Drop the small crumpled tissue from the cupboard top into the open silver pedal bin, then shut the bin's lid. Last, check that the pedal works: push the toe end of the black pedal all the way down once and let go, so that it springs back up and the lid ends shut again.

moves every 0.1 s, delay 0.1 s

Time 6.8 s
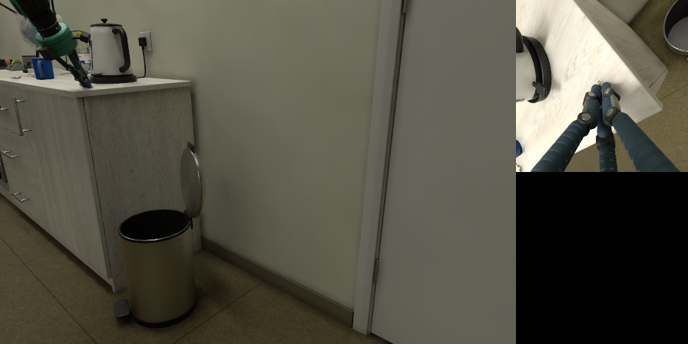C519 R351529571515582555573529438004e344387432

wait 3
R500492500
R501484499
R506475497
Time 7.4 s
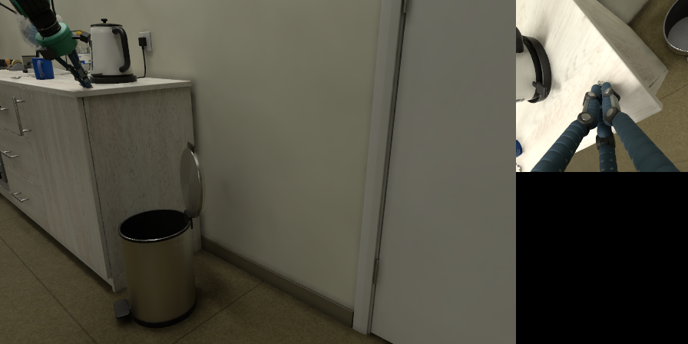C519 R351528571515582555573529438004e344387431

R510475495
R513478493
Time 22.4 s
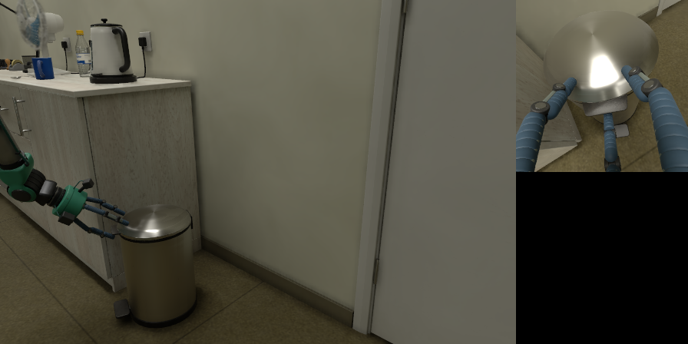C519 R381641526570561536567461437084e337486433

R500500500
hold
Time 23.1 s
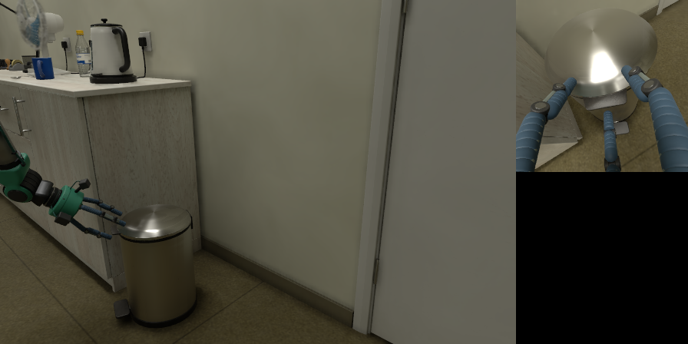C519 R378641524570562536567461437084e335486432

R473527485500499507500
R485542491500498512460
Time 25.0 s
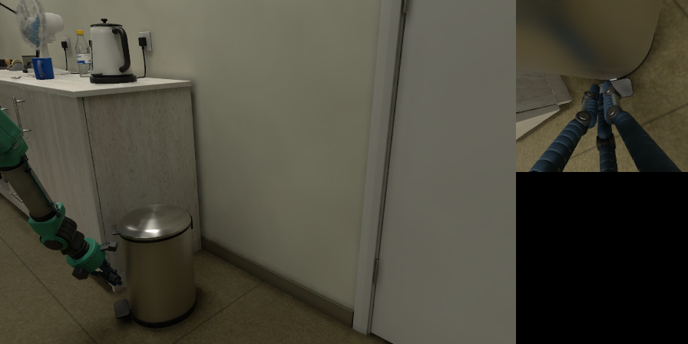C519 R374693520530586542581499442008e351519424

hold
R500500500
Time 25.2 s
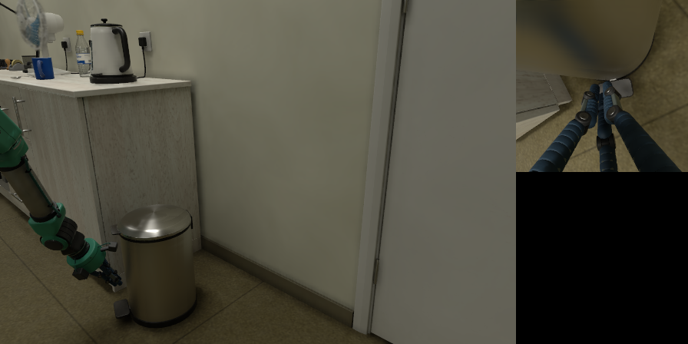C519 R374693520530586542581499442008e351520424

R500504500
R500512500e501507508
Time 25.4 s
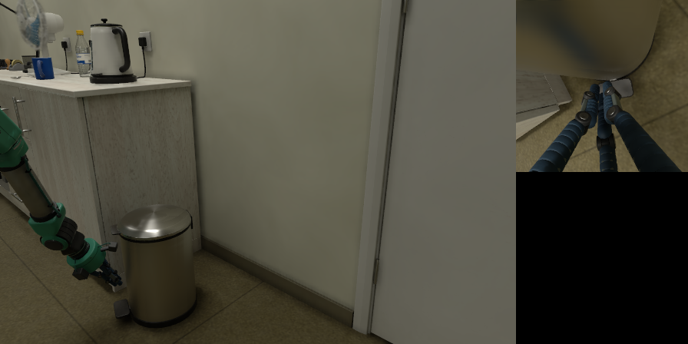C519 R374693520530586542581499442008e351520424

R500520500e501516508
R500526499e500524503
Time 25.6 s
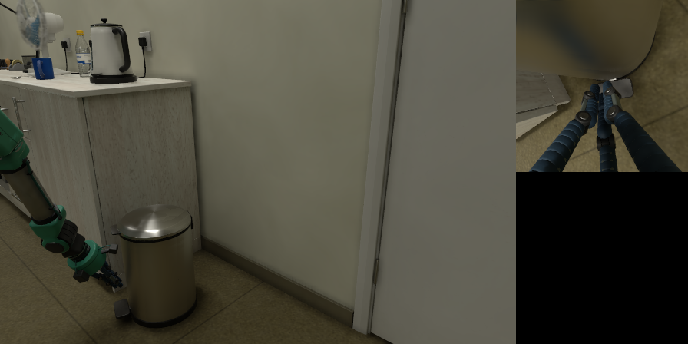C519 R374697520530586542582499442008e351521425

R500528500e500529499
R500527500e500528499
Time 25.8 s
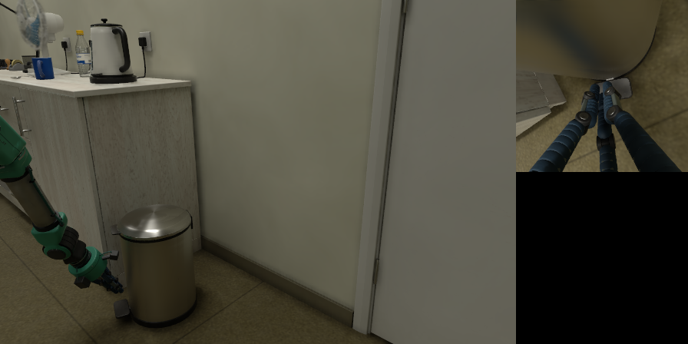C519 R375702520530586542581499442008e351526426

R500523500e500523499
R500520500e500520500
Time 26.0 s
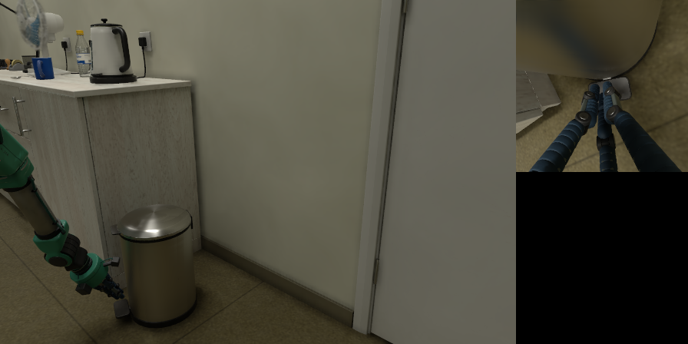C519 R375708520530586542581499442008e351532426

R500518500e500518501
R500513500e500512501
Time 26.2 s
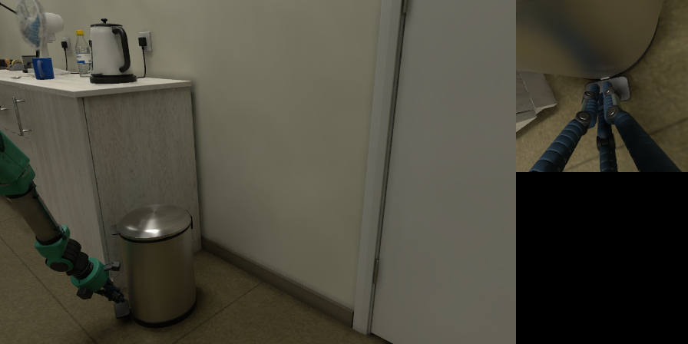C519 R375712520530586542581499442008e351537426

R500505501e500505500
Re500501500
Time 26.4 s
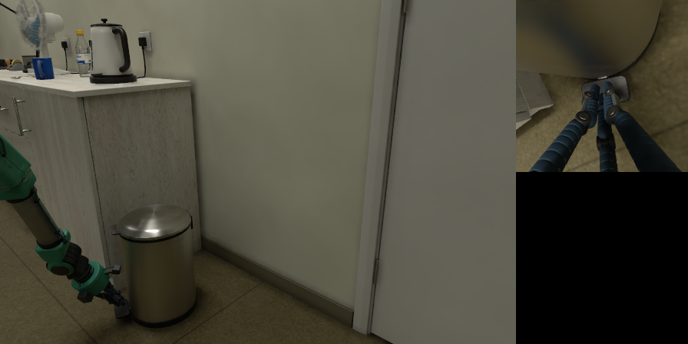C519 R375715520530586542581499442008e351540426

hold
hold
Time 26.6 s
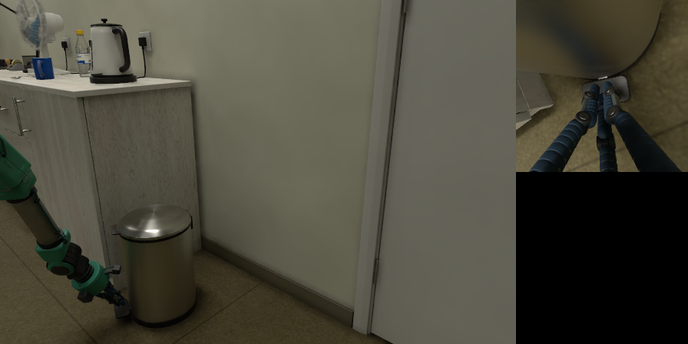C519 R375715520530586542581499442008e351540426

hold
R499505499
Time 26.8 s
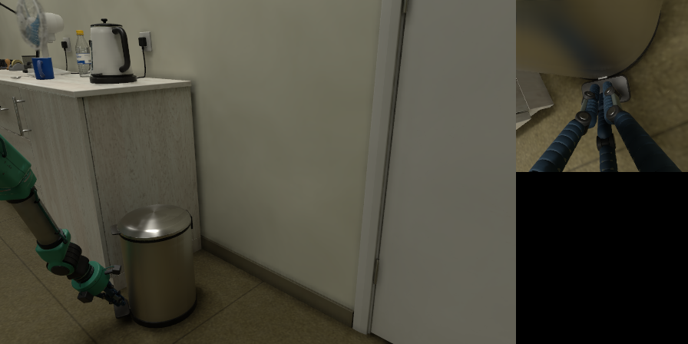C519 R375715520530586542581499442008e351540426

R499510499501500501500
R499513498
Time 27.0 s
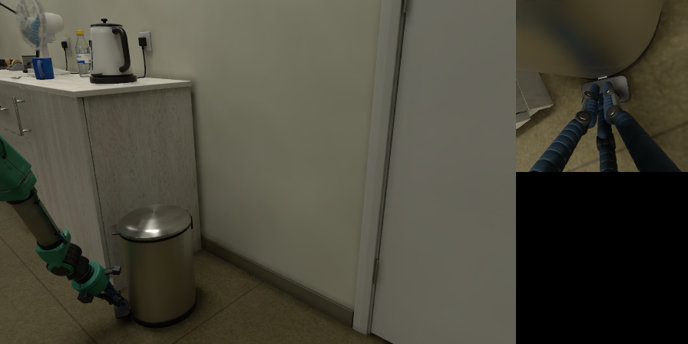C519 R374716520530586542581500442008e351540426

R500511500
R500511501
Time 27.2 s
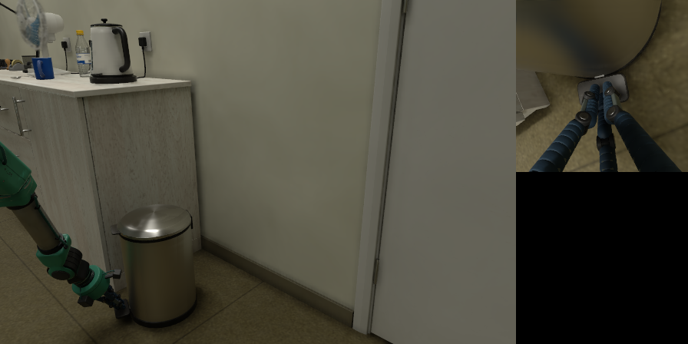C519 R374718519529586542581501442007e351544425

R500514501
R501515501
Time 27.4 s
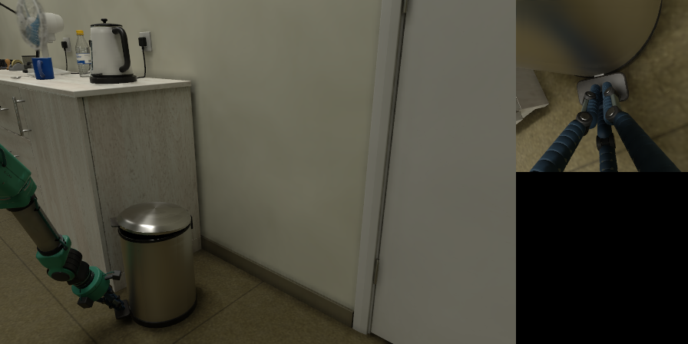C519 R374720519529586542582501442006e351545425

R502515501
R502514501
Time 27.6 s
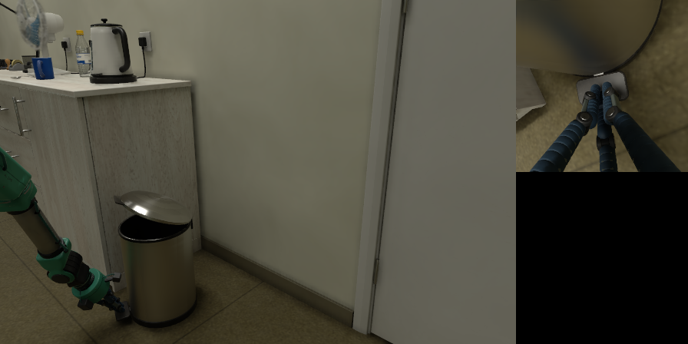C519 R374722519529586542582501442006e351547424

R502513501
R502512501
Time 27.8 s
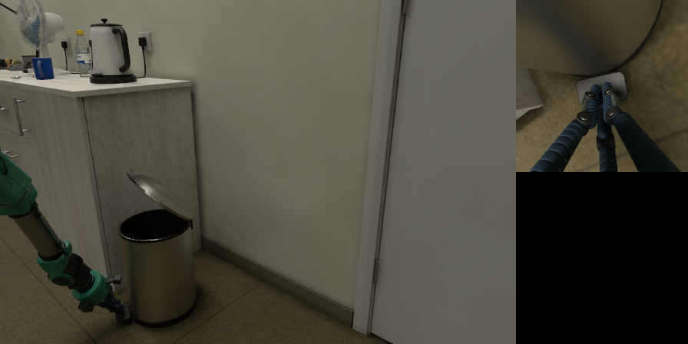C519 R374724519529586542582501442006e351549424

R502511501
R501510501
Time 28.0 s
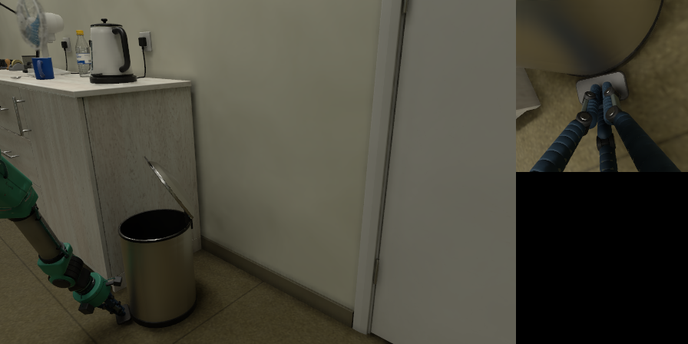C519 R374725519529586542582501442007e351551423

R501508501
hold
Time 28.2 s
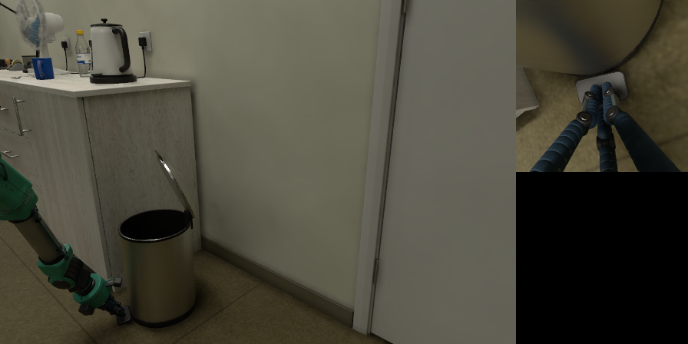C519 R374726519529586542582501442006e351553423

hold
R502499501
R501490501
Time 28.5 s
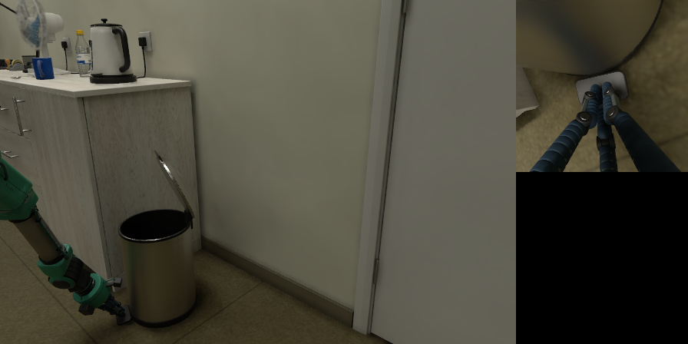C519 R374726519529586542582501442006e351552423

R501479501
R499471499500500499519
